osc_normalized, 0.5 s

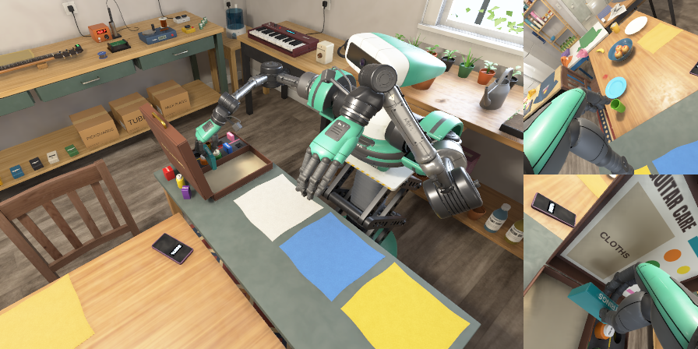R 511 -419 938, -2 -17 -98, 99 -15 1, 13, tips 16 32 124, 24 61 125, 7 60 125, -10 43 56, -22 42 51. L 534 173 1244, 0 -1 -100, -100 0 0, 96, tips 15 12 123, 21 -106 124, 4 -106 125, -13 -107 122, -28 -104 102. Base. Camera 930 495 1717, -43 -59 -68, -78 62 -4

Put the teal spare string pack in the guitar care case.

[0.069, -0.542, -0.037, 0.002, -0.002, 0.183, 1.00, 0.000, 0.000, 0.000, 0.000, 0.000, 0.000, 0.000, 0.000, 0.000, 0.000, 0.000, 0.000, 0.000, 0.000, 0.000, 0.000, 0.000, 0.000, 0.000, 0.000, 0.000, -1.00, 0.000, 0.000, 0.000, 0.000, 0.000, 0.000, 0.000, 0.000, 0.000, 0.000, 0.000, 0.000, 0.000, 0.000, 0.000, 0.000, 0.000, 0.000]
